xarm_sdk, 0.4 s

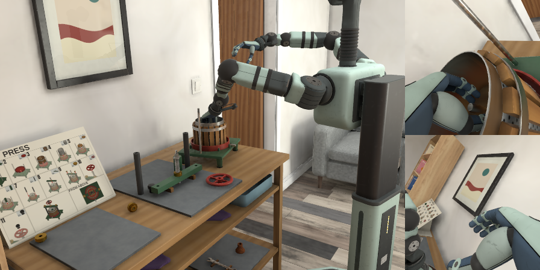R 545 100 464, -10 66 -74, 43 70 57, 60, tips 12 3 105, 17 75 105, 4 75 106, -10 76 102. L 590 271 133, 4 -1 -100, -100 -1 -4, 28, tips 12 -19 104, 20 -59 105, 5 -60 105, -8 -34 53. Base. Camera -749 1317 643, 77 -57 -30, -61 -79 -5
right.set_servo_cartesian([545.5, 99.6, 464.1, 142.7, -20.9, 163.9])
right.set_gripper_position(629)
right.move_thumb(12.3, 2.9, 104.6)
right.move_index(17.4, 75.1, 105.5)
right.move_middle(3.6, 75.2, 105.5)
right.move_ring(-10.5, 75.8, 102.1)
left.set_servo_cartesian([590.3, 271.4, 133.1, -177.8, -0.6, -89.2])
left.set_gripper_position(293)
left.move_thumb(12.3, -19.1, 104.2)
left.move_index(19.7, -59.1, 105.2)
left.move_middle(4.9, -59.9, 105.1)
left.move_ring(-8.4, -34.1, 53.1)
base.move(0.0, 0.0, 0.0)

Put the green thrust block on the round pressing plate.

right.set_servo_cartesian([545.5, 99.7, 464.1, 142.7, -20.9, 163.9])
right.move_index(17.4, 75.3, 105.4)
right.move_middle(3.6, 75.4, 105.6)
right.move_ring(-10.4, 75.9, 102.1)
left.set_servo_cartesian([589.6, 272.2, 160.5, -177.9, -0.7, -91.2])
left.set_gripper_position(307)
left.move_thumb(12.4, -17.8, 104.3)
left.move_index(19.4, -59.7, 105.2)
left.move_middle(4.8, -60.4, 105.1)
left.move_ring(-8.4, -33.5, 55.4)
base.move(0.0, 0.1, 0.0)
